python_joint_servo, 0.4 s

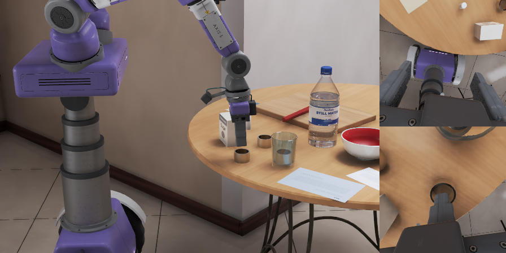R joints 15 58 -7 89 -30 25 8, 500 -303 767, 7 -2 -100, 0 -100 2, 0. L joints -35 35 -9 99 -15 56 36, 429 -3 1037, 0 0 -100, 0 -100 0, 94. Torso joints 249. Camera 357 -1879 1388, 0 94 -34, 100 -1 -2
right.servo_j([0.259, 1.009, -0.130, 1.560, -0.526, 0.443, 0.131])
right.gripper.move(0.000)
left.servo_j([-0.606, 0.612, -0.163, 1.732, -0.264, 0.980, 0.632])
left.gripper.move(0.094)
torso.move(0.249)

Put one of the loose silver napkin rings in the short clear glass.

right.servo_j([0.261, 1.020, -0.131, 1.551, -0.526, 0.439, 0.131])
left.servo_j([-0.606, 0.613, -0.163, 1.731, -0.264, 0.981, 0.631])
